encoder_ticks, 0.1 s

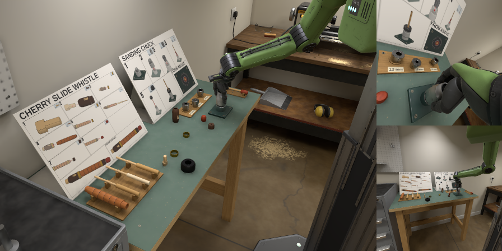R joints -16 37 91 -84 90, 279 -495 69, -18 0 -98, 8 -100 -1, 38, tips 14 18 124, 24 71 126, 6 70 124, -10 40 59. Torso joints 947. Base. Camera 687 692 741, -18 -82 -55, -98 20 2
1866,2474,3081,1097,3071,38,14,18,124,24,71,126,6,70,124,-10,40,59,947,0,0,2048

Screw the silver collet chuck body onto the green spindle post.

1989,2430,2970,931,3221,23,18,51,115,22,54,121,6,56,120,-10,41,57,947,0,0,2048
